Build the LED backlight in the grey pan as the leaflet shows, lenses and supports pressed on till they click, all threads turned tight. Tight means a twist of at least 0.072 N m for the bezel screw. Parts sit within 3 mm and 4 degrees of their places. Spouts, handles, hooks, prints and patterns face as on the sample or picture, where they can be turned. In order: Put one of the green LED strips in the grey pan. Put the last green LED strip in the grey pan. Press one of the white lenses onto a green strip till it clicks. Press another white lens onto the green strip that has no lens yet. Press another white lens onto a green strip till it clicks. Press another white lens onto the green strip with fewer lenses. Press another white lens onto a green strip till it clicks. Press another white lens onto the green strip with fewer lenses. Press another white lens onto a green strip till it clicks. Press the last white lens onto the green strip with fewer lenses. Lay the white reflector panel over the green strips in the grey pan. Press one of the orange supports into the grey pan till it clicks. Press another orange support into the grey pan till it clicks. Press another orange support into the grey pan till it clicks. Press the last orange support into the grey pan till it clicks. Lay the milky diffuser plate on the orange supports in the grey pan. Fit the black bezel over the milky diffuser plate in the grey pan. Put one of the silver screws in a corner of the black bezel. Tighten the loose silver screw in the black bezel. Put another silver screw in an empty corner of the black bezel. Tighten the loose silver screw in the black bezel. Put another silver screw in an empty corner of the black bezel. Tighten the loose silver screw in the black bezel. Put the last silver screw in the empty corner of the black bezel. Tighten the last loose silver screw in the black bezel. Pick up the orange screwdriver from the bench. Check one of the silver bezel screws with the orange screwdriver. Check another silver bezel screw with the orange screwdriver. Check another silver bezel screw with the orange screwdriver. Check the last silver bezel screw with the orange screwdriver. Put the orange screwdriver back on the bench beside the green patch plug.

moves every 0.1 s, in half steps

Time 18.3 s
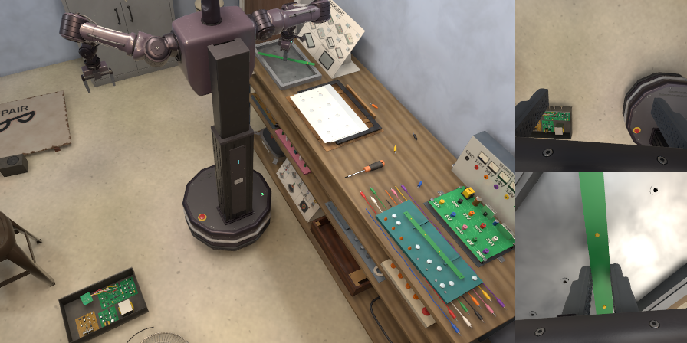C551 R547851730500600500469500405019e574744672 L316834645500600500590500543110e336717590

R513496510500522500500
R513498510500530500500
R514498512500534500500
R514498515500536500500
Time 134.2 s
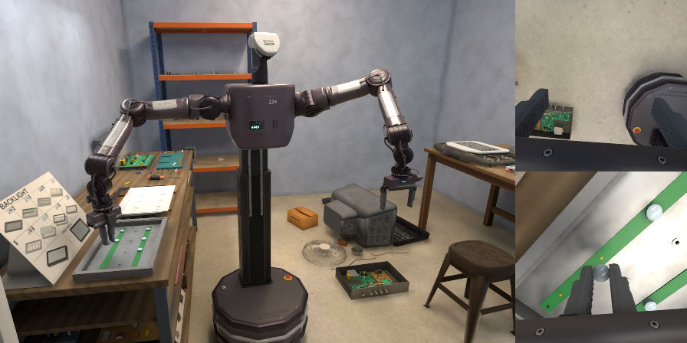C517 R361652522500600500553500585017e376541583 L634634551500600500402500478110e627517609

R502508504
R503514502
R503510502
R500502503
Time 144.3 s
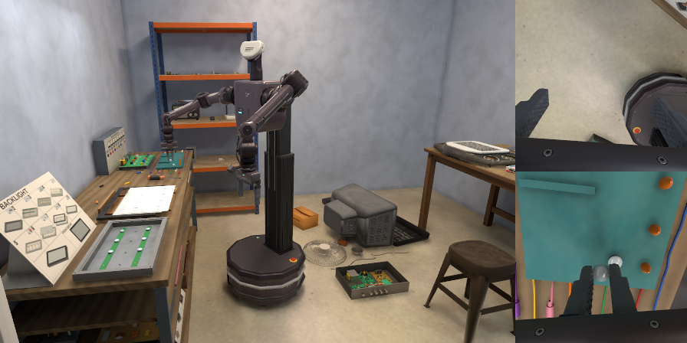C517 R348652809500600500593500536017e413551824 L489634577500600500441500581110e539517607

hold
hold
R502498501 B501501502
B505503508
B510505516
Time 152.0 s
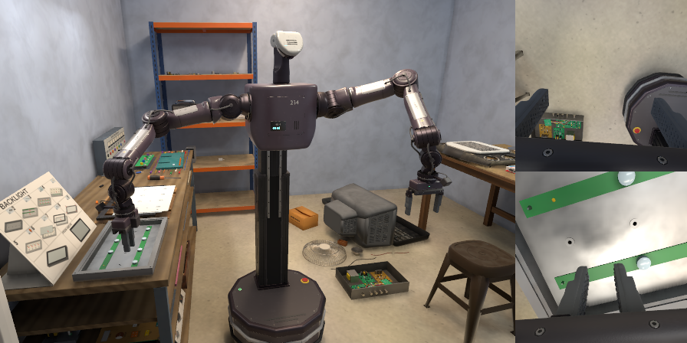C517 R382652514500600500508500600027e398552578 L652635539500600500402500483110e648517599

B480489464
B476488456
B472486449
B468484443
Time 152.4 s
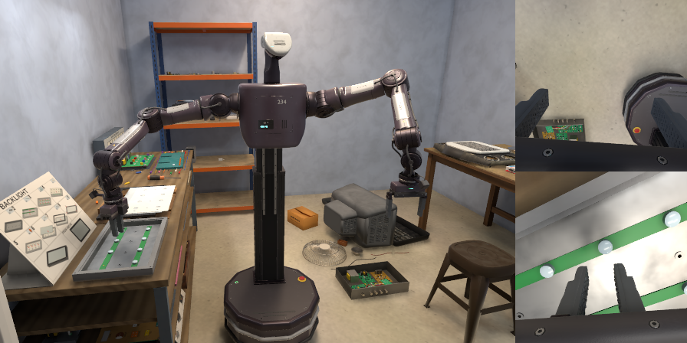C517 R359652546500600500522500597027e386552604 L631634531500600500400500497110e637517592

B466483438
B463482432
B460481428
B458481424
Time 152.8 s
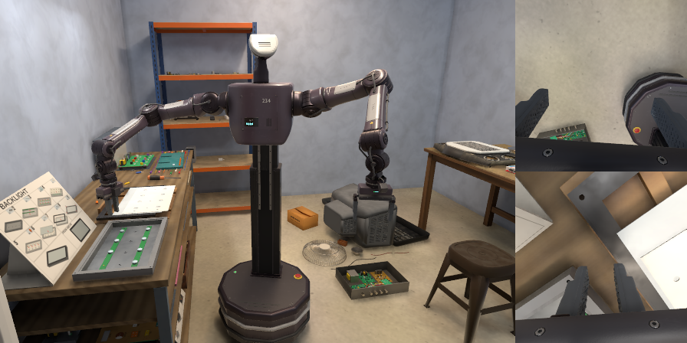C517 R335653597500600500542500591027e374552647 L597634526500600500402500518110e617517584

B457480422
B456479420
B455479419
B455479418
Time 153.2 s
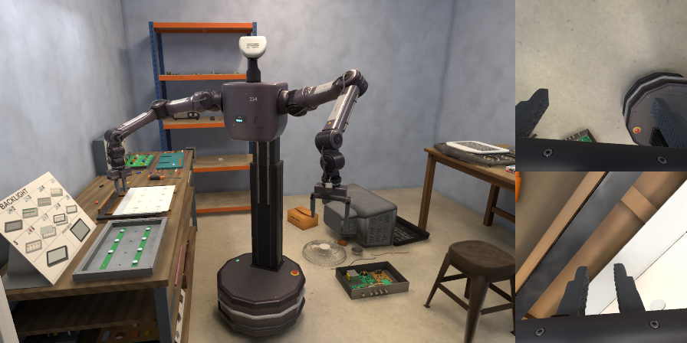C517 R322653662500600500564500577027e372552700 L558634529500600500409500542110e592517579

B456479419
B457480422
B458481424
B460481427
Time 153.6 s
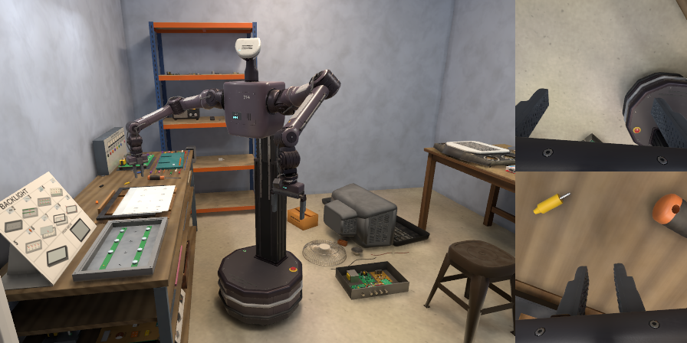C517 R325653727500600500580500560027e382552752 L522634540500600500422500562110e566517581

B463482432
R503498500 B465483437
B468485442
B472486448
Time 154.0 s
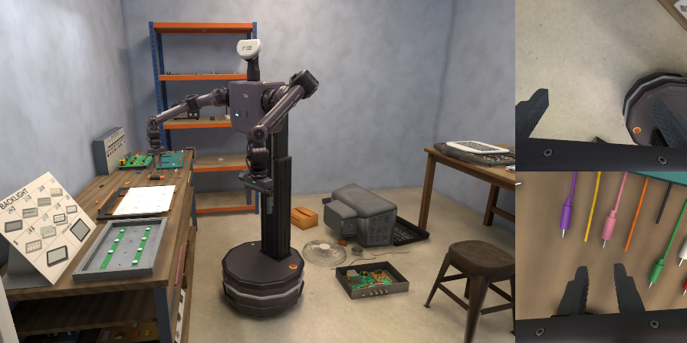C517 R338653776500600500590500543027e400552791 L497634555500600500435500576110e547517588

B476488456
B480489463
B484491470
B489494478
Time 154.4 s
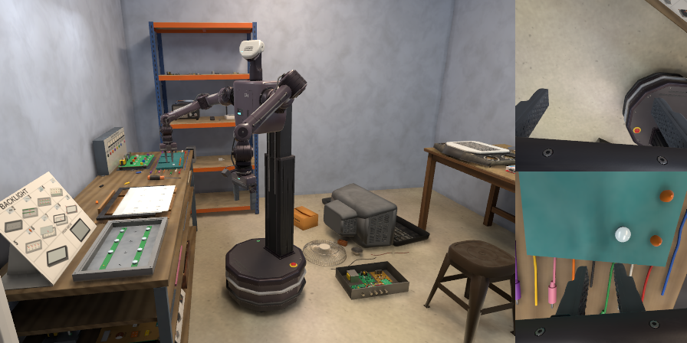C517 R349653802500600500594500534027e414552813 L483634566500600500443500583110e535517593

B493496487
hold
hold
hold
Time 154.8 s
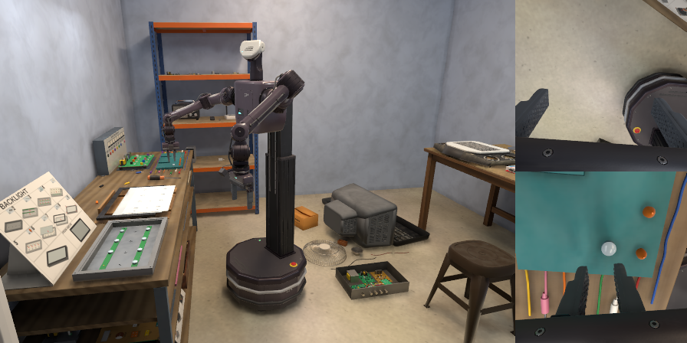C517 R351653805500600500595500532027e417552817 L482634567500600500445500583110e533517595

hold
hold
hold
hold
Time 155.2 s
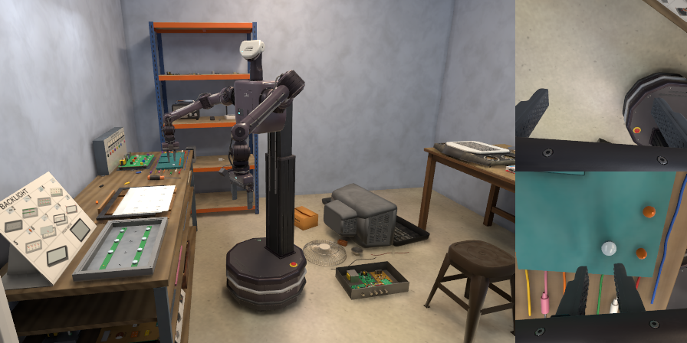C517 R351653805500600500595500532027e417552817 L482634567500600500445500583110e534517595

hold
hold
R507502515
R511508530
R510522527
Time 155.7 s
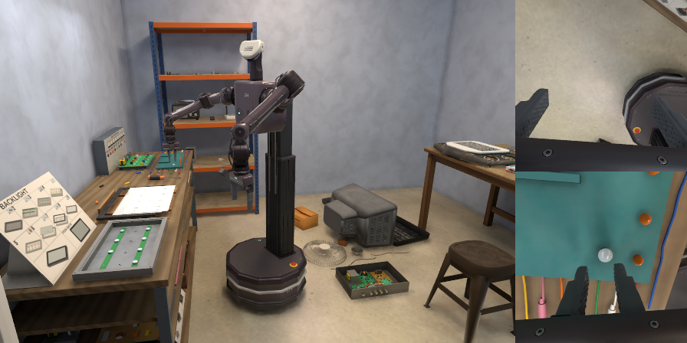C517 R352654808500600500595500532027e418551817 L482634567500600500445500583110e534517595

R505532513
R505532503
R503524500
R501512498
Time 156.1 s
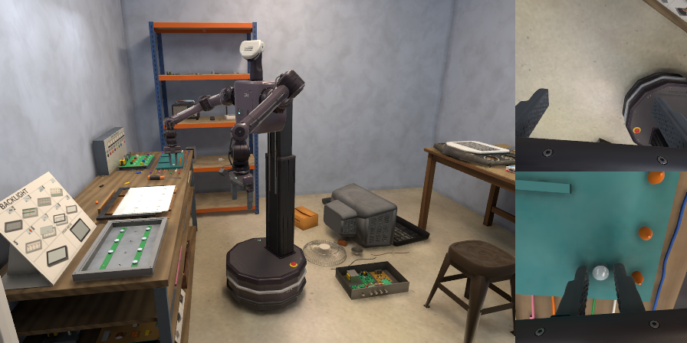C517 R352660810500600500595500532027e417556816 L482634567500600500445500583110e534517595

hold
hold
R504496501500500500481
hold
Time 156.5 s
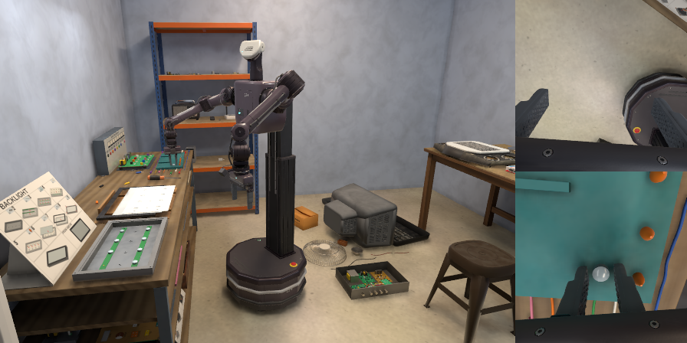C517 R352661810500600500595500532027e417556816 L482634567500600500445500583110e534517595

hold
hold
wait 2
R502496501
R502484501
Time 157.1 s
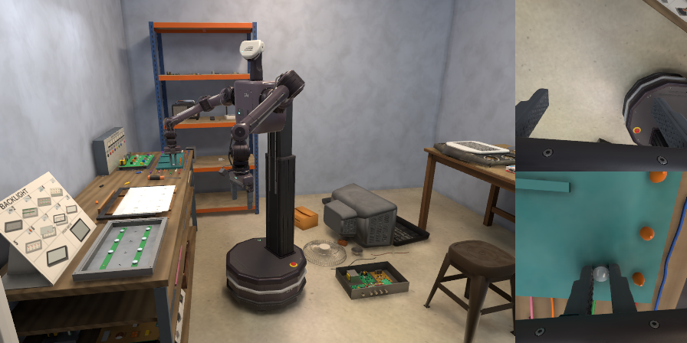C517 R352661810500600500595500532016e417556816 L482634567500600500445500583110e534517595

R502468497
R502460484
R500460473
R499474467
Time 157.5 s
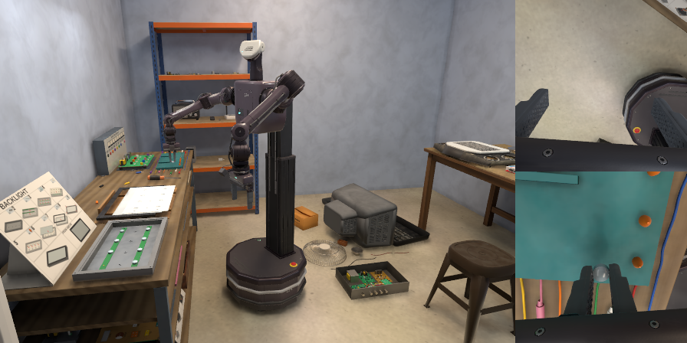C517 R352653807500600500595500532016e418552817 L482634567500600500445500583110e534517595

R496488470
R500498483
R502500494
hold
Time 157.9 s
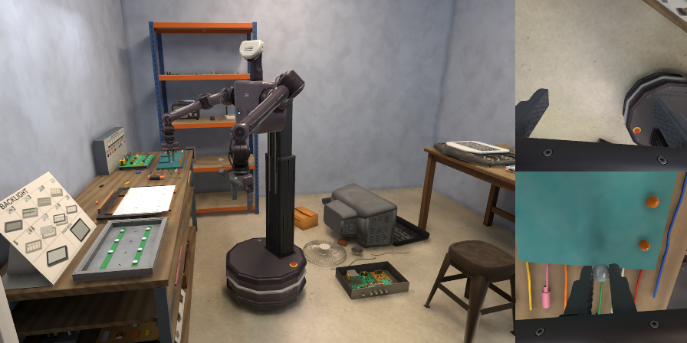C517 R351652803500600500595500532016e417553817 L482634567500600500445500583110e534517595

hold
hold
B503502504
B508505511
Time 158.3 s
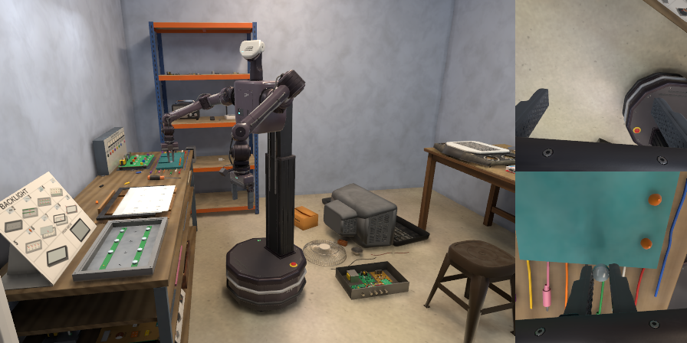C517 R350652801500600500594500533016e417553816 L483634567500600500444500583110e534517594

B514508519
B520511526
R501496496 B526515533
B530518540
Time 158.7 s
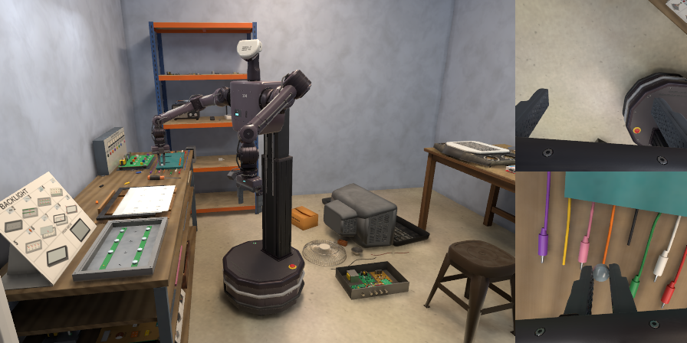C517 R339652776500600500591500541016e405553800 L491634554500600500437500578110e539517588

B534521546
B538523552
B542526557
B545528562
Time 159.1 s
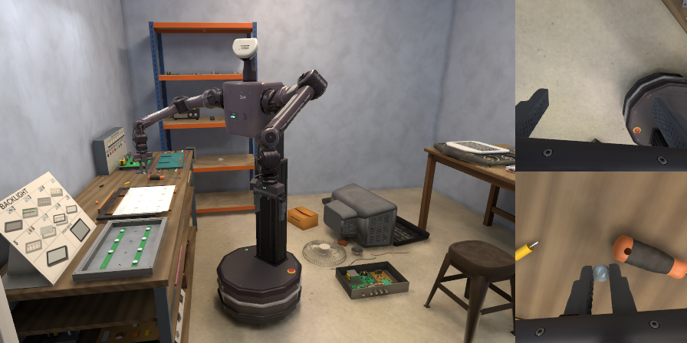C517 R324652729500600500583500556016e387553764 L512634535500600500425500566110e553517576

B548530565
B550531568
B551533571
B552534572
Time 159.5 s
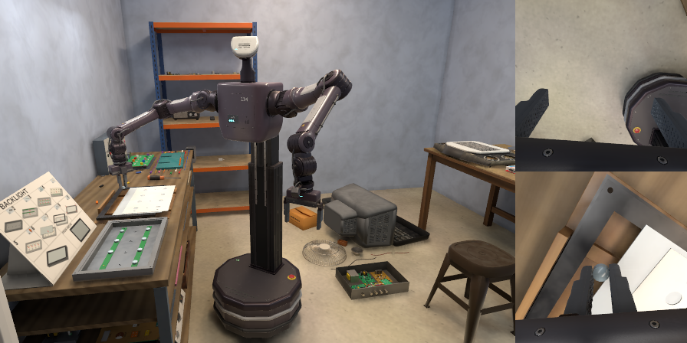C517 R317652664500600500569500572016e371553714 L542634515500600500413500549110e573517564

B553534572
B553533572
B551533572
B550532569
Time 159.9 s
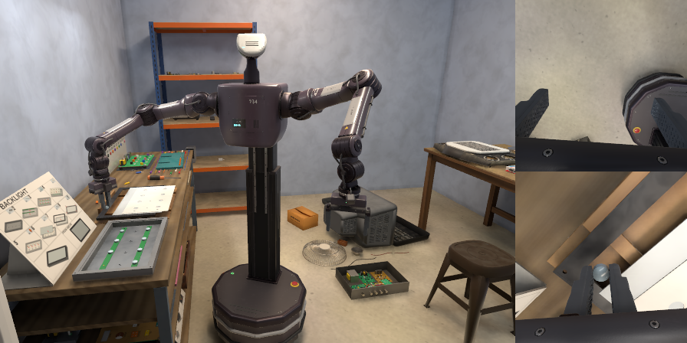C517 R325652597500600500552500586016e367553658 L577634501500600500404500528110e596517557

B548531566
B546529563
B543527559
B540524554
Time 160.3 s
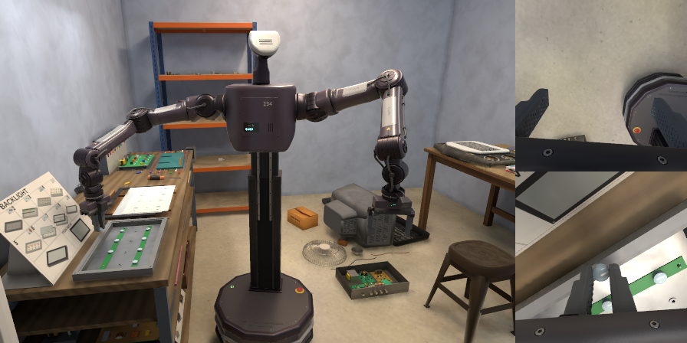C517 R343652543500600500535500594016e373553609 L609634496500600500400500510110e618517554

B536521548
B531519542
B526516536
B521512529
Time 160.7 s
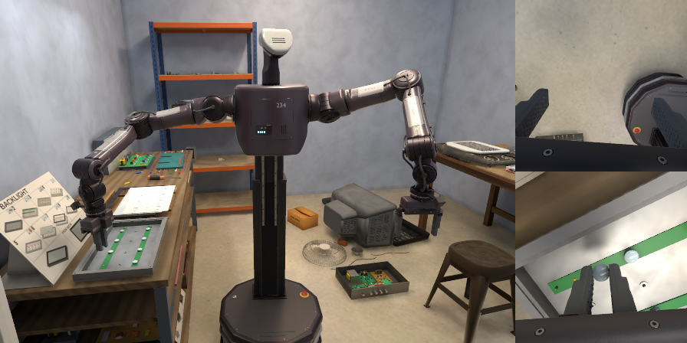C517 R361652510500600500523500597016e383552576 L630635496500600500400500497110e633517555

B516509521
B510506513
B504502506
hold
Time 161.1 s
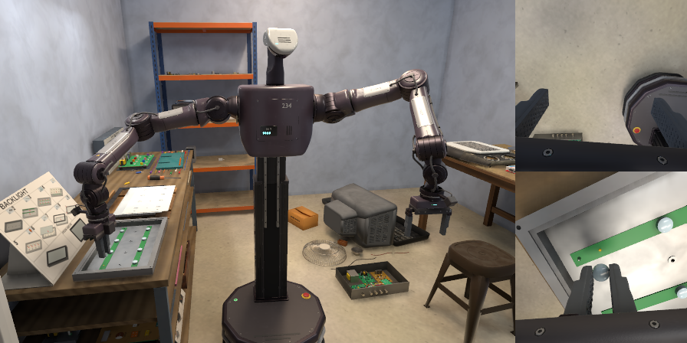C517 R366652501500600500519500598016e387552566 L636635497500600500400500494110e638517556

hold
hold
hold
hold
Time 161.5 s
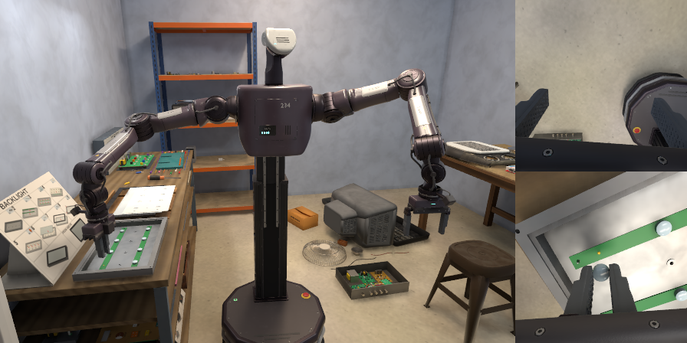C517 R366652501500600500519500598016e387553566 L635634497500600500400500494110e637517555

hold
hold
hold
R493500503500502500500
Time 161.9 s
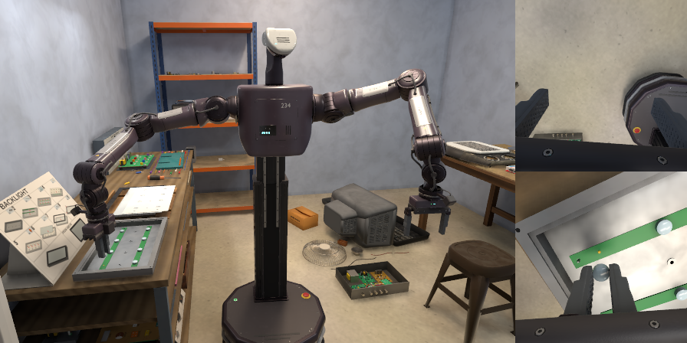C517 R366652501500600500520500598016e387553566 L635634497500600500400500494110e638517556

R488504504500504500500
R490508503
R496510502
R500508503
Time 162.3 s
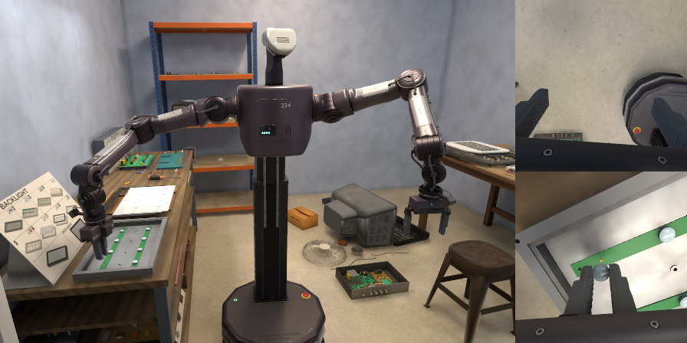C517 R364654501500600500521500598016e388555565 L635634497500600500400500494110e638517555

hold
hold
hold
R502514501
R503530500
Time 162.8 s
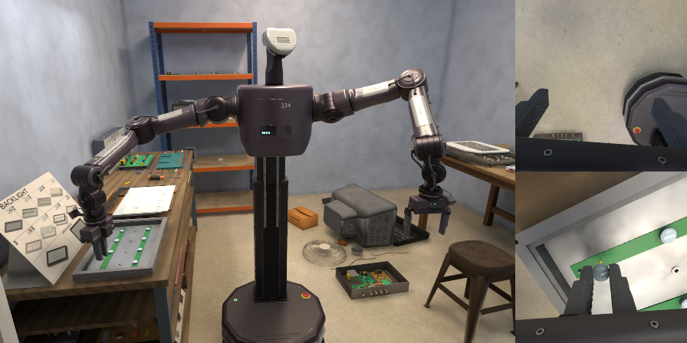C517 R364656501500600500521500598016e388556564 L635634497500600500400500494110e638517555

R504530501
R500522503
R500516503
R502510504
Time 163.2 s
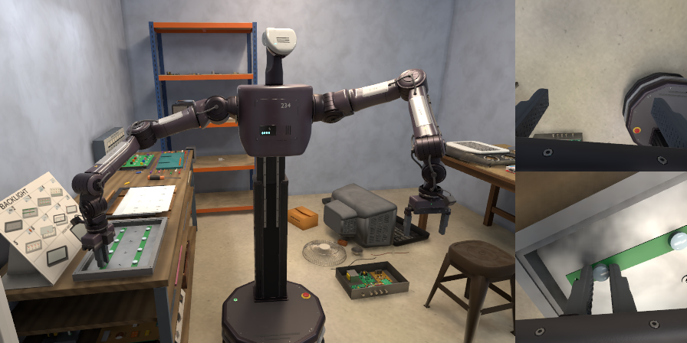C517 R364662501500600500521500598016e389560563 L635634497500600500400500494110e638517555

R502510504
R502516504
hold
hold
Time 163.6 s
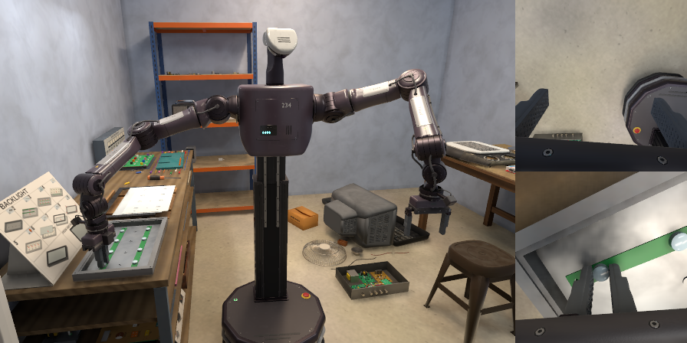C517 R364662501500600500521500598016e390561562 L636635497500600500400500494110e637517555

hold
R502506504
R502498504500500500510
hold
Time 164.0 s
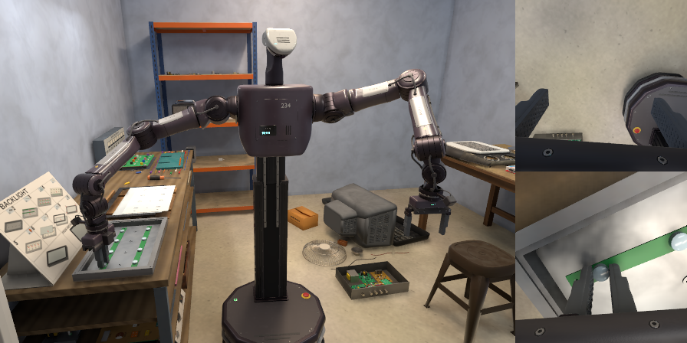C517 R364662501500600500521500598016e389560563 L635634497500600500400500494110e637517555

hold
hold
hold
R502496501
R502494501
